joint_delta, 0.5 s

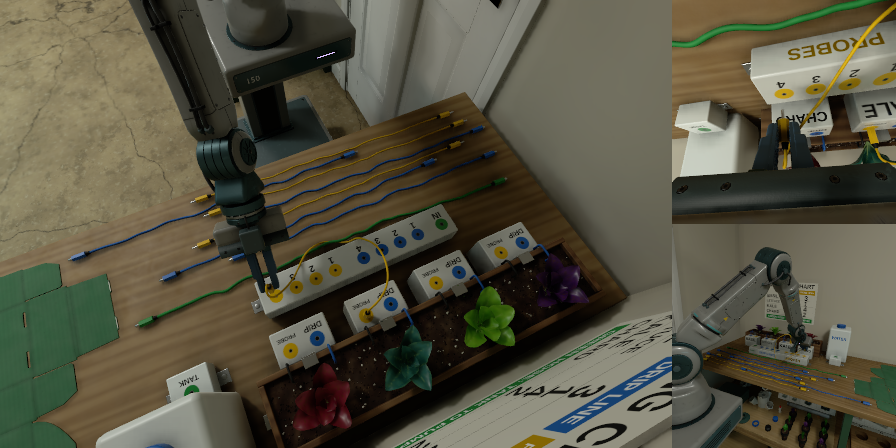R joints 40 42 23 104 9 -7 -30, 688 -216 102, 71 -10 -70, 14 99 0, 11. Torso joints 457. Camera 891 -186 714, -37 18 -91, 43 90 0

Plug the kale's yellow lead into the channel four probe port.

R497507498500500494502489
